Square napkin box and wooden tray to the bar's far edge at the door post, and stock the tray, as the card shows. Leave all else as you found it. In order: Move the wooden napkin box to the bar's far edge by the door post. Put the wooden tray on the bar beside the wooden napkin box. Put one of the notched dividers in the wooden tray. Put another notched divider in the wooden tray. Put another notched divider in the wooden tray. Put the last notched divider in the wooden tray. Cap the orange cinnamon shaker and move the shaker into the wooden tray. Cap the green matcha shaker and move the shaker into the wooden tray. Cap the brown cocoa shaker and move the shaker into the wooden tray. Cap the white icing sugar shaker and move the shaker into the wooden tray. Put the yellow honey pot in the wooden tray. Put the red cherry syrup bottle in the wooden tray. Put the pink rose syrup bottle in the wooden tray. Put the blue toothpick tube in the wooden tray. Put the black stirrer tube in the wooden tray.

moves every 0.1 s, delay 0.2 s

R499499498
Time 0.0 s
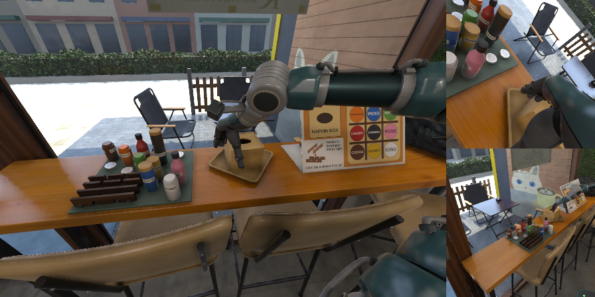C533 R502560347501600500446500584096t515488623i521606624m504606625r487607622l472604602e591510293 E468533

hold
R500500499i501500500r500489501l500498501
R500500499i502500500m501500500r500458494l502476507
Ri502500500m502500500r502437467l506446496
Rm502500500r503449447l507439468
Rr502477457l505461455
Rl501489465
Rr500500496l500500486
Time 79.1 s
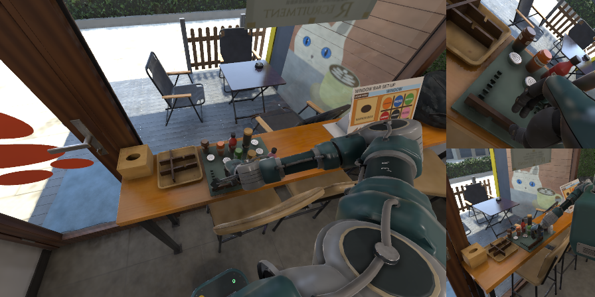C550 R507646339500600501471499596016t515532624i524562625m507563625r490540566l479539559e590565314 E475550

hold
R500500498
hold
R500506499
R501513499500499499500e496501503
R500517499e497503503
R499514499e497504502
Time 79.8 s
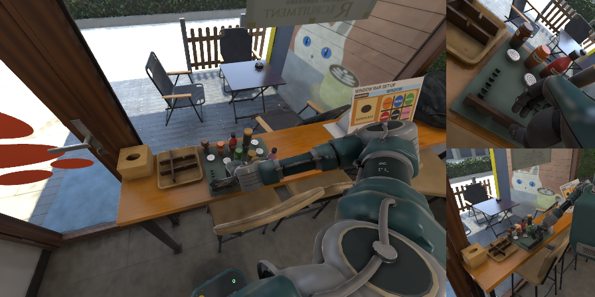C550 R508648339500600501475499597016t515532624i524562625m507563625r490540566l479539559e590566314 E475550

R499509498
R500503498500500500500
hold
hold
hold
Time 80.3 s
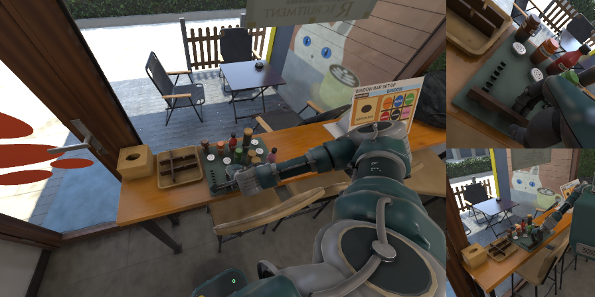C550 R508654339501600501474499597016t515532624i524562625m507563625r490540566l479539559e588568315 E475550

hold
Rt500503500i500496500m500496500
hold
Rt500503500i500495500m500495500
Rt500503500
Rt500503500i500498500m500498500
Rt501506499i499496499m500497499r500500499
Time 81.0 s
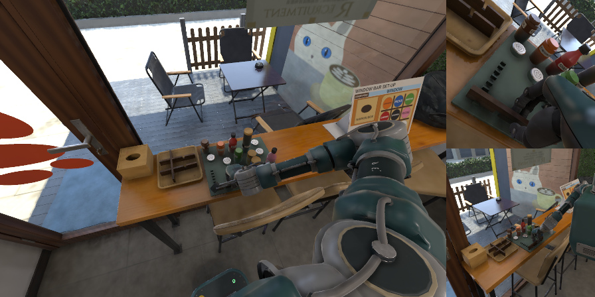C550 R508653339501600501474499597009t515534624i524559625m507559625r490540566l479539559e588568315 E475550

Rt502517494i498491497m499492496r500500497l500500498
Rt503525489i497487495m499488494
R499496499t502520491i498489495m499490495r500500497l501500497
R499486499500498500500t502518493i498489496r500500497
R499478499500495500500t502516494i498490496m499491496l501501498
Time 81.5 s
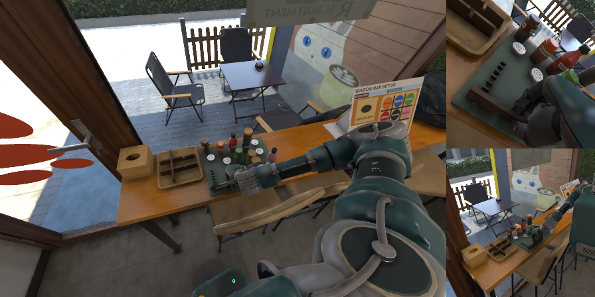C550 R508653339501600501474499597003t515538623i524556625m506556625r490540564l479540558e588568315 E475550

R497475500500489500500t502515495i498491497r500500497l500500498
R493477502501484500500t502514495i498492497m500492497l500500498
R488481505501481501500t501512495i499493497m500494497r500501497l500500498
R483487508500481501500t501511497i499494498m500495498r500501497l500501498
R477493511500481501500t501509497i499495498l500501498
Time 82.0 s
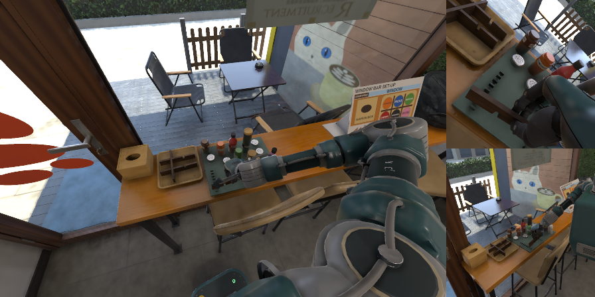C550 R507644340501600501461499592003t515538624i523556625m506556625r490540560l479540554e592562313 E475550

R473497513500481501500t501510497r500501498
R472499514500481501500t501509497m499495498l500501499
R472499514501481501500r500501499l500501499e481494516
R472499513501481500500i499496499m499496498r500502499e478491518
R472499513501481500500t501508498
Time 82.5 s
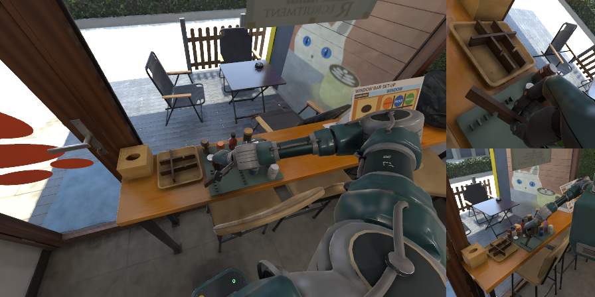C550 R495641346500600501432499573004t515537624i523556625m507556625r490541557l478541552e588560317 E475550

R472499513500481501500
R472499513500481501500
R472499513501481501500t500507497
R472499514501481501500t500506498m500497499e465486517
R473499515501481501500t500505498i500496499e469498513
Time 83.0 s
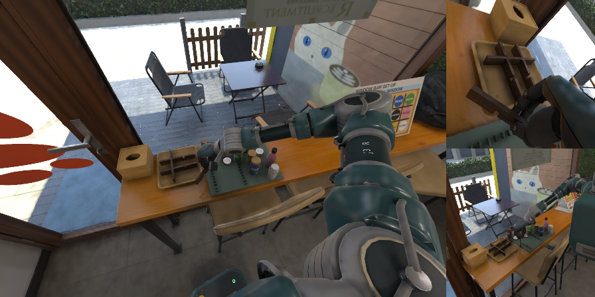C550 R481640353499600500411499546004t515537624i523556626m506556625r490543556l478542551e574555327 E475550

R472499514501481500500t500507498e474512509
R472499512501480500500t500508498m500496498e477524506
R471499512500480501500m500495498e475525505
R471499513500481501500e471527504
R471501513501481501500t500506498m500496498e467525503
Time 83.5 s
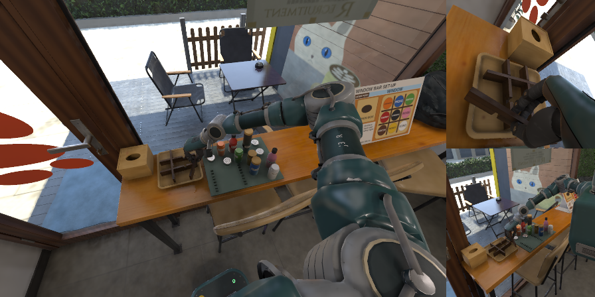C550 R466640361498600501401498512004t514537624i524556626m506556625r490543556l478542551e559556333 E475550

R475504511501482501500t500504499i499497499m500497499r500500501l501500501e465522502
R482506507501484501500t500503499i499498499m500498499r500499502l501499502
R490505503501487501500t500503499r500499503
R496504499501492501500t500503499i500499499r500499503l500499503
R499502498t500504499r500499503
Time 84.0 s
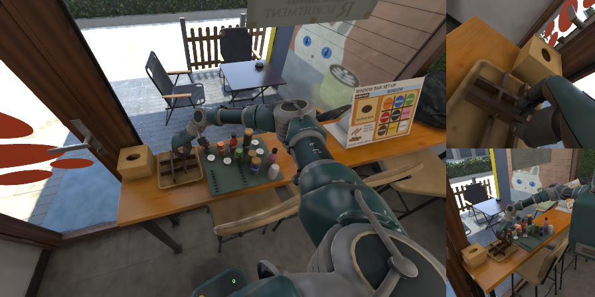C550 R454642367496600499402496480005t514536624i524555626m506556625r490543557l479542552e543567334 E475550

R500500499500499500500t501506498i500498499
R500499499t501508497i499496499m500496498r499500499l500500499
Rt501509497m500495498r499501497l500501498
R499502498501500499500t501510497i499495498m499494497
R499508498502501497500t501511497i499494498m499494497r500501498l500501498
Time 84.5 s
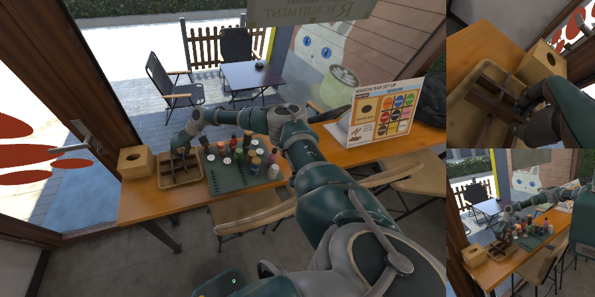C550 R452643367495600499404495472005t514537624i524556625m506556625r490541560l478541554e540570334 E475550

R499515497502502497500i499495498r500501498
R499520497
R500520498t501510497m500495498
R500516499t501509497i499496499l501500499
R501511499t501508497m500496498
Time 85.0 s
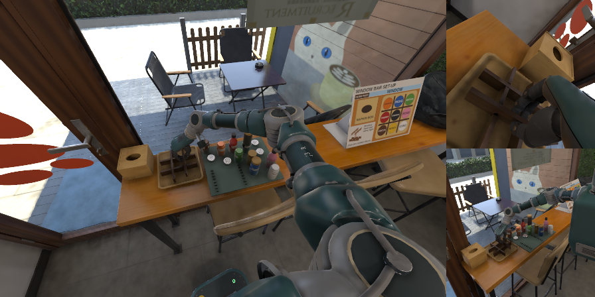C550 R452649367499600501404499474004t514537624i524555625m506556625r490543557l478542552e539572333 E475550

R500507498
R500503498t500507498
Rt501509498
Rt501511497i499495498m500495498
Rt501507498i500497499m500497499
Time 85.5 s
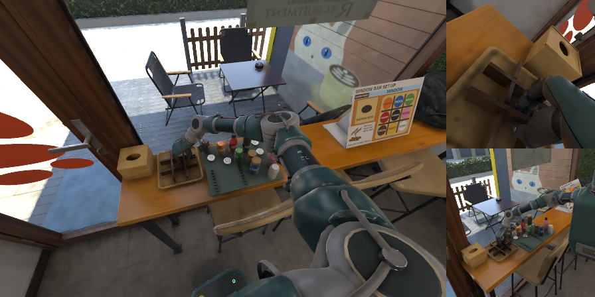C550 R452653367498600501403499474004t514536624i523555625m506555625r490543556l478542551e537575332 E475550

R500500498t500501500i500499500m500499500
Rt500499500i500501500m500501500
Rt500498500i500502500m500502500
R500499498500499499500t500498500i500502500m500502500
R500498499499498498500t500497500i500503500m500503500
R500497499499497498500i500503500m500503500
Ri500505500m500504500r500498504l500499501
Rt501499500r500499503l501498505
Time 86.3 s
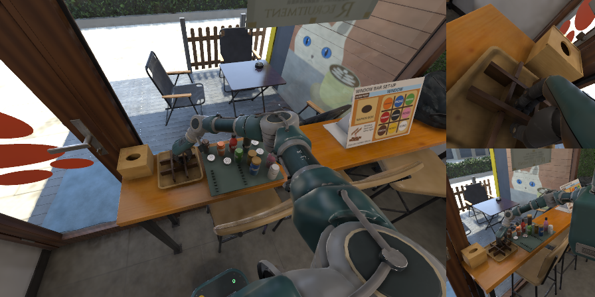C550 R453653367500600501404500473010t514534624i524558625m507558625r490543556l478542551e536575332 E475550

Rt501499500r500497504l500499504
Rr500499505l500499503
Rt500505500i500495500m500496500r500499506l500499505
hold
Rt500505500i500494500m500495500
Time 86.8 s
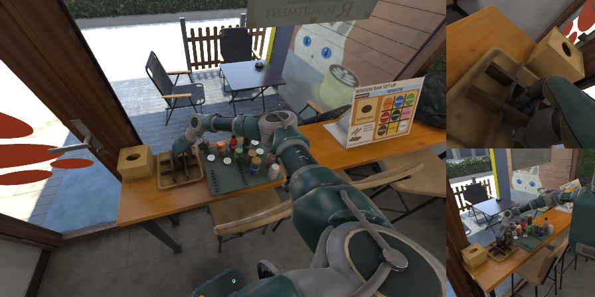C550 R453653367501600500404501471016t515531624i524563625m507562625r490540561l478540555e536574332 E475550

Rt501506498i499496499m499497499
Rt502515495i498492497m499493497r500501498l501501498
Rt502521491i498490495m499491495r500500497
R499496498t502518493i498491496r500500497l501501497
R499488498r500500497e500491503
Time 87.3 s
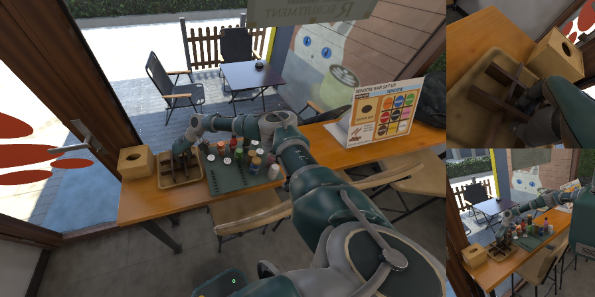C550 R453653367501600500404501471004t515538624i523557625m506557625r490540565l478539559e536574332 E475550

R500478499t502518493i498490497r500500497l500500498
R500470499499500502500r500500497l500500498
R500473499t502517493r500500497l500500498
R500489500499500503500t502516494i499491497m500493497r500501497l500501498
R500504499t501515495i499492497l500501498
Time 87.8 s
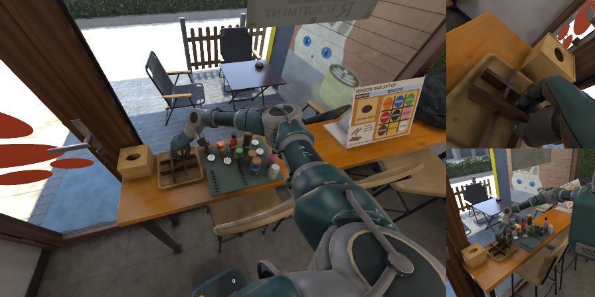C550 R453645367500600500404500471003t515539623i523557625m506557624r490540561l479540555e538570334 E475550

Rt501513495m499494498r500501498l500501498
R499501499t501512496i499493498r500501498l500501498
Rt501510497i499494498m499495498
Rt501509497i499495498r500501499
R499497498499500500500t501508497i499496498m500496498r499501499
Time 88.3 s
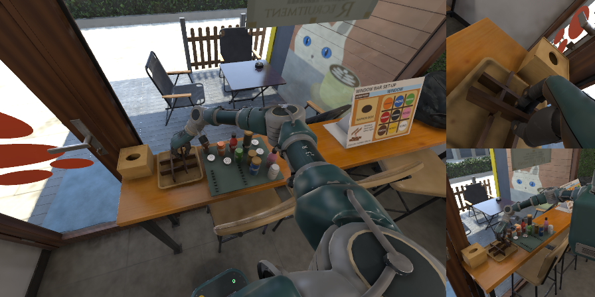C550 R453643368497600499404497471003t515538624i523556625m506557625r490541557l478542552e539570333 E475550

R499492498496501500500t500507498m500497499
R499491499494501499500
R499498499492501498500t501510497i499495498m500496498r500501500
R499507499491502498500m500495497
R500513499492502498500
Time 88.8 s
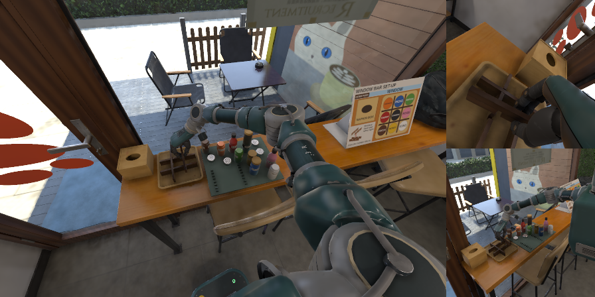C550 R453641367497600494404496472004t514538624i523556625m506557625r489543556l478542551e538570334 E475550

R500512499495501499500m500495498
Rt501511496i499494498
R500501498
hold
hold
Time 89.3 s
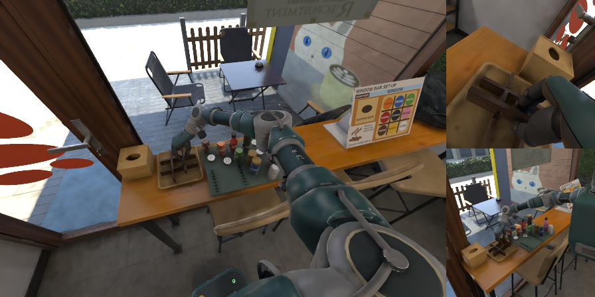C550 R453646367499598482404495474004t514538624i523556625m506557625r490543556l478542551e532574332 E475550

R500506498502500499500
R500513498503500499500
R500520497503500499500e493507497
R500520498
R500517498
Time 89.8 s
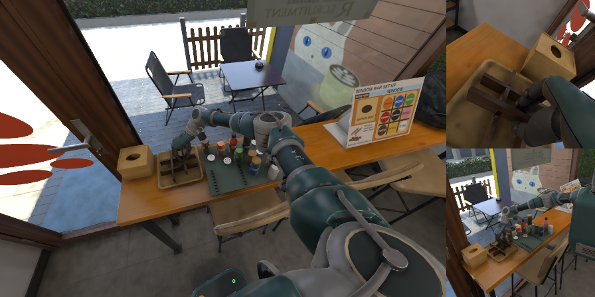C550 R453648367500599485404496474004t514538624i523556625m506557625r490543556l478542551e532575332 E475550

R500512498
R500505498
hold
hold
Rt500509497i500496498
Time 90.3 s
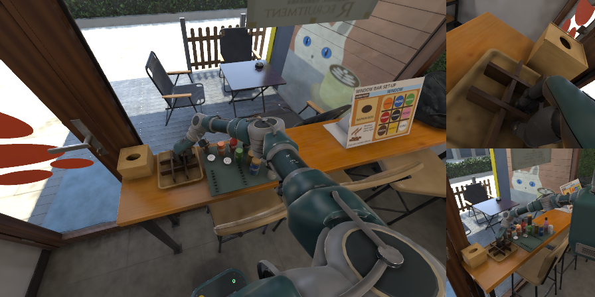C550 R453656367500599486403496474004t514538624i523556625m506557625r490543556l478542551e529579331 E475550

R500499498t500503499i500499499m500498499
Rt500499500i500501500m500501500
R500498498t500499500i499501500m500502500
R500488498500501500500t500498500i500502500m500502500
R501476499500503500500t500498500i500503500m500503500
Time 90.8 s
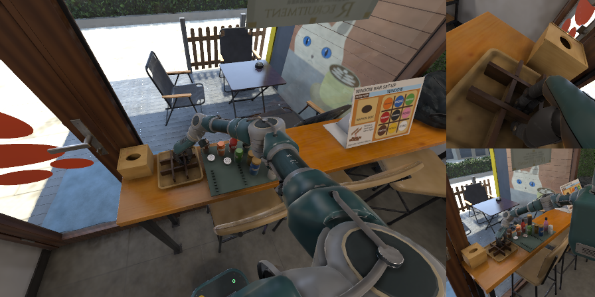C550 R453656367500599486403497474006t514536624i523557625m506557625r490543556l478542551e529578331 E475550

R506461501501506500500t500494500i500506500m500505500r500499501l500499501
R512453503502509499500t500489500i500511500m500511500r500500503l500500503e533467508
R522450506502511499500t501484500i500515500m500515500r500499504l500499504e537464507
R531455509501512499500t501484500i500515500m500515500r500497505l501498506e539469502
R539463512501511500500r500498506e541477497
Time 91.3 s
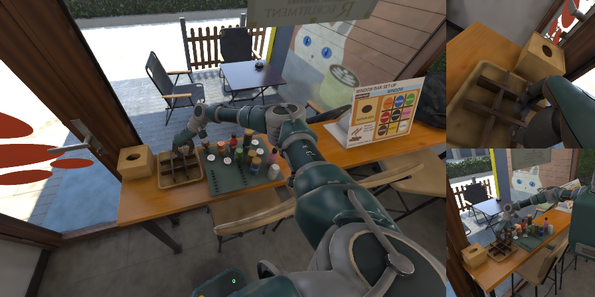C550 R456639369500599488401498484024t514528624i523566625m506567625r490543558l478542553e539569334 E475550

R544470514501510500500l500500502e539482494
R547476516501509499500l500500502
R549481517501509499500r500500502
R550485517501508499500
R551487517501508499500e529493488
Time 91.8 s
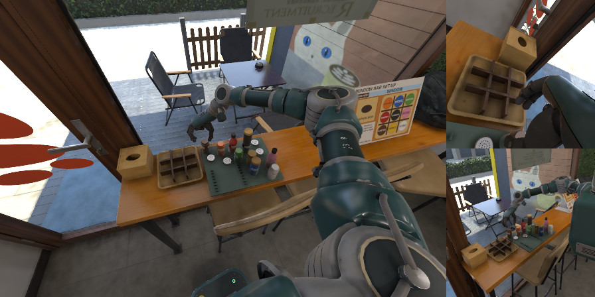C550 R478623376499600491400499502049t515515624i523579625m506579625r490541565l478540558e560556332 E475550

R552488517502509499500e528493487
R552489518502509499500e526495486
R552490518501509499500e522496487
R552492518501509499500
R552497517502510499500
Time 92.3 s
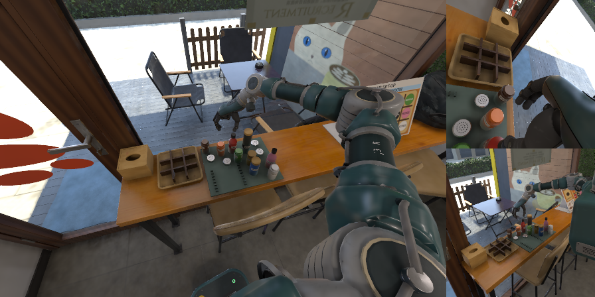C550 R504617387498600493402499518050t515514624i523579625m506579625r490540566l478540559e576553325 E475550

R551505517502511499500
R547517516502512499500
R542528514502513499500
R532539510502513498500e502511497
R523546507503512498500e498514500
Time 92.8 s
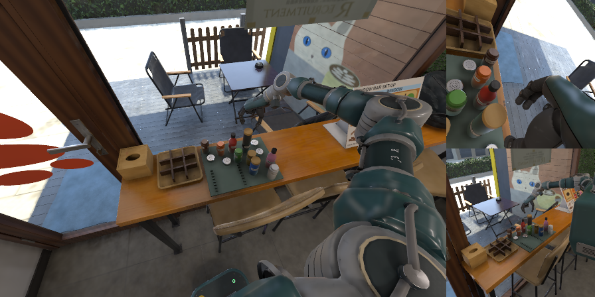C550 R530621397498600496407499537050t515514624i523579625m506579625r490540566l478540559e585554319 E475550

R512550503502510499500e493517502
R507549500502509499500
R502539499502507499500
R500526498502505499500
R499513498
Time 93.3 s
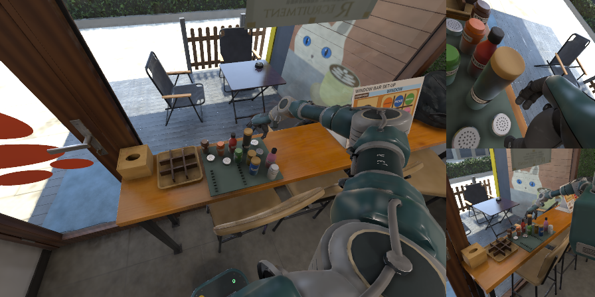C550 R539645400499600499416500554050t515514624i523579625m506579625r490540566l478540559e584561319 E475550

hold
R499499498500500500500
hold
R499499498
R498505498
R498512497499500501500
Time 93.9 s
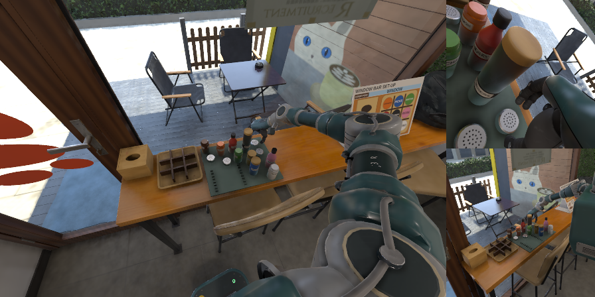C550 R539650400500600500418500557050t515514624i523579625m506579625r490540566l478540559e583565319 E475550

R498514497
R499512497
R499506498
hold
hold
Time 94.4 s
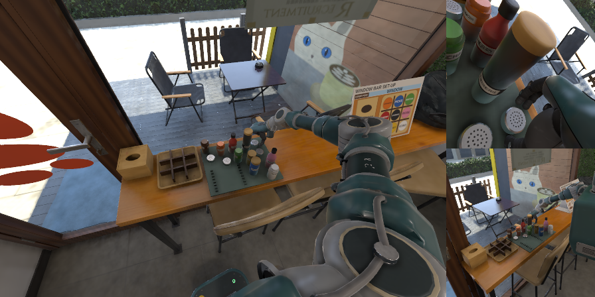C550 R539655400498600499418499557050t515514624i523579625m506579625r490540566l478540559e581569320 E475550

hold
hold
hold
R499498498
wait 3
Rt500506500i501495500m500495500
Rt500511500i501490500m500490500
Rt500504501i500495501m500495501
Rt500509499i499497500m500497500r500500499l501500499
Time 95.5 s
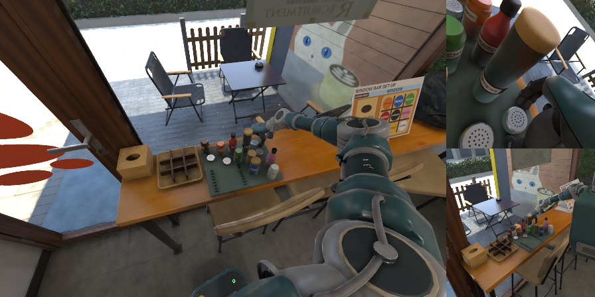C550 R539656400498600499418499557048t515515624i523578625m506578625r490540566l478540559e581569320 E475550

Rt502523494i498490498m499492497r500500497l501500498
Rt504536487i498483495m499485494l501500497
R499492498t504535487i498481495m499484494r500500497
R499481498t504535486i498478494m500482493r500500497l501500498
R499465498l501501498
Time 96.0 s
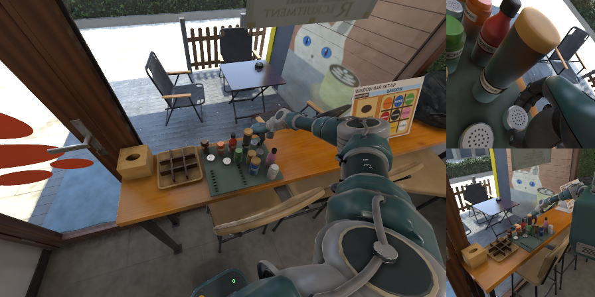C550 R539656400498600499418499557032t515525624i523573625m506571625r490540563l479540557e581569320 E475550

R499453498t503535486r500500497l500500498e512475497
R499445498t503535486i498480494m500483494l500500498e513472495
R498442498t503533488i498481495m500484495r500501497l500500498
R492443496t503531489i498482495m500485495l500501498
R483447492t503529490i497483496m499486496r500501498l500501498
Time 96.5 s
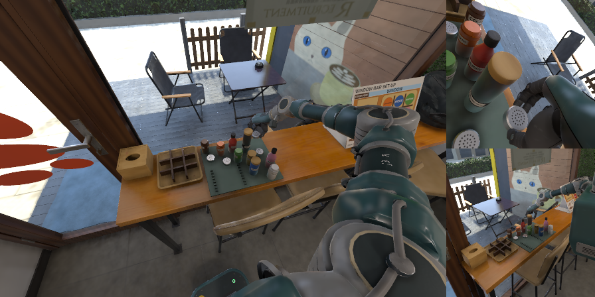C550 R539638400499600500418499557031t515525624i524572625m506571624r490540560l479540554e587559317 E475550

R469459487t502527491i497485496m499487496r500501498
R457476483t502525492m499488496l500501499e497489504
R448491480t502523493i498486496m500489496r500501499e491493509
R445501479500499500500r499502499e486496512
R446509479i498486497e483499513
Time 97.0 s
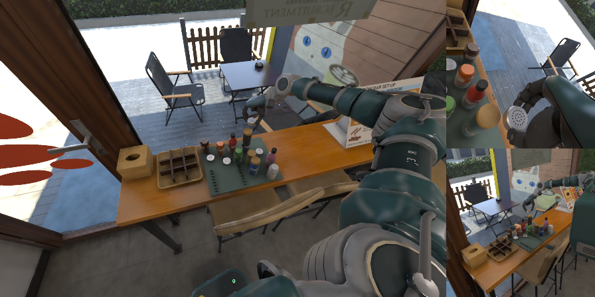C550 R530616396499600499418500557032t515525624i524572625m506571625r490541557l478541552e590550315 E475550

R448514480t502526492e479500515
R454522481t502528491i498485496m500488496e478504516
R463532484e476507516
R476535489
R488530494
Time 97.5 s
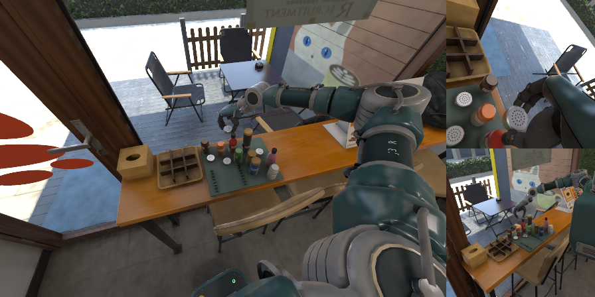C550 R502621386500600499417500556032t515524624i524572625m506571625r490543556l478542551e581549322 E475550

R496519497
R499508498
hold
hold
R500505498
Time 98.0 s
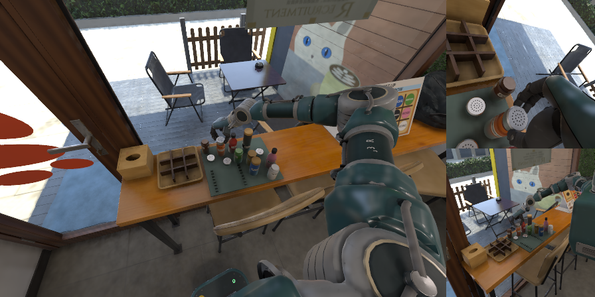C550 R495634384500600499418500557032t515524624i524572625m506571625r489543556l478542551e576553326 E475550

R500510497501500500500
R500513497
R500510498
R500506498
hold
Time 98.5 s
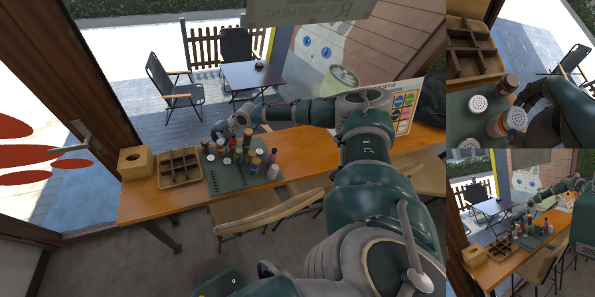C550 R495638384500600500418500557032t515524624i524572625m506571625r489543556l478542551e575554326 E475550

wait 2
R499503498
R499506498
R500508498
R500510498
Rt504528491i498484496
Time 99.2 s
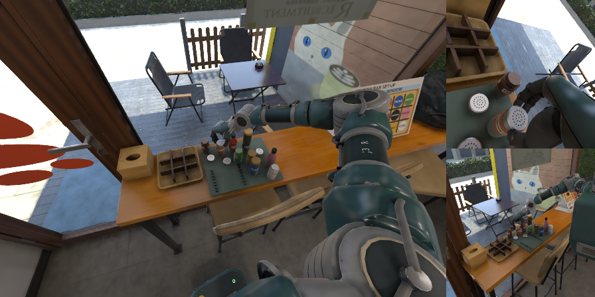C550 R495639384499600500418499557032t514524624i524571625m506570625r489543556l478542551e574555327 E475550

R500506498t504529490
R500495497t504531490
R500483497t504531489i497484496
R500473498e506487498
R500470497
